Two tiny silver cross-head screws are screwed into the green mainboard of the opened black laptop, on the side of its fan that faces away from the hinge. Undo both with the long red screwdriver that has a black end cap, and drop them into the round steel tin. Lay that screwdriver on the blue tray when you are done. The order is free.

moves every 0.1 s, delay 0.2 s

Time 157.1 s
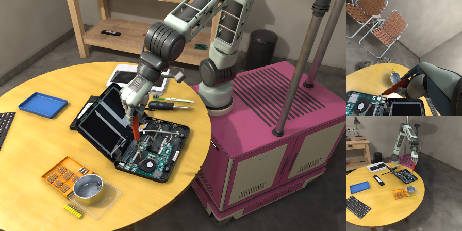C541 R477632402491599504430497429003t514532604i516561608m505534554r492532549l482532545e560565500

R519508503498505501500e499497513
R519508502499503501500e498497511
R520508501499502501500e498498510
R518508501e499498508
R517507500499500500500e499499507
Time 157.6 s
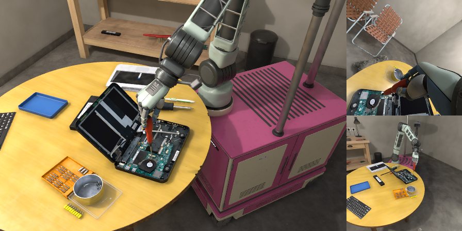C541 R486637404489599503423493436003t514532604i516561608m505534554r492532549l482532545e560563508

R513505500e499499505
R508502500
hold
hold
R501500501
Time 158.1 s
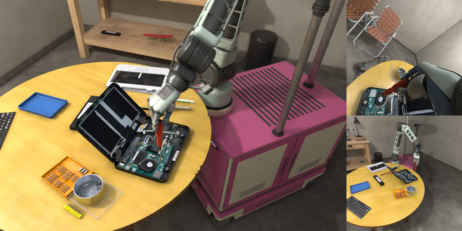C541 R493640403489599502423492437003t514532604i516561608m505534554r492532549l482532545e560562511

R501502501
R501505500
R500507500
R500506500
R501503501499500500500
hold
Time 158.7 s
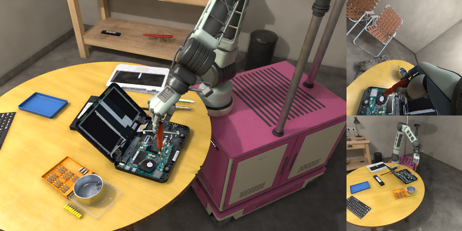C541 R493643403489599502423493437003t514532604i516561608m505534554r492532549l482532545e561563509

hold
hold
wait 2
R500501500
R500502499
R500503499
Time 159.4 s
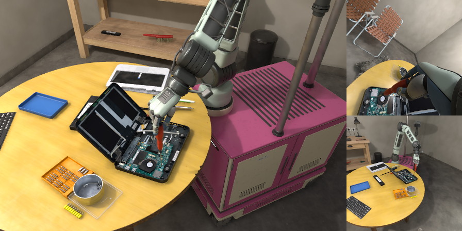C541 R493644403489599501423492437003t514532604i516561608m505534554r492532549l482532545e561563509

R500503499
R500503500
R501502501
hold
R501499500
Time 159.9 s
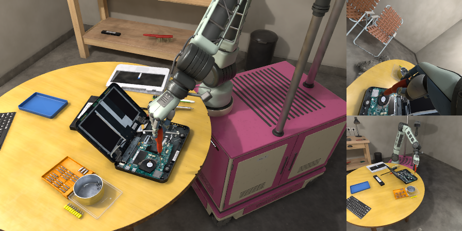C541 R492646403489599501423492437003t514532604i516561608m505534554r492532549l482532545e562563507

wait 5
R500500501
hold
hold
R501500500
hold
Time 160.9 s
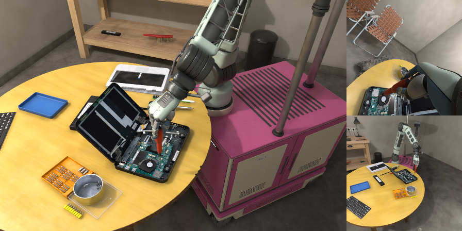C541 R492646403489599501423492437003t514532604i516561608m505534554r492532549l482532545e562563507

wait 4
R501498501
hold
R500497501
hold
R501498500
